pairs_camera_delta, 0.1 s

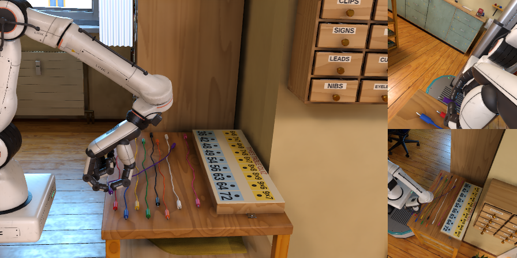R -225 167 1248, 1 99 17, -98 4 -20, 0, tips 25 54 154, 28 79 156, 9 64 89, -14 61 80, -31 59 72. Base. Camera 1438, 5 -94 -35

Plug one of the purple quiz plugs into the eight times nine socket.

position x=+39 y=-26 z=+5 rotation rx=+3.6 ry=-10.3 rz=-1.9 thumb thumb_x=+2 thumb_y=+13 thumb_z=-6 index index_x=+1 index_y=-12 index_z=-7 middle middle_x=+0 middle_y=+0 middle_z=+0 ring ring_x=+0 ring_y=+0 ring_z=+0 little little_x=+1 little_y=+1 little_z=+0 | base forward=+0 left=+0 turn_left=+0.0
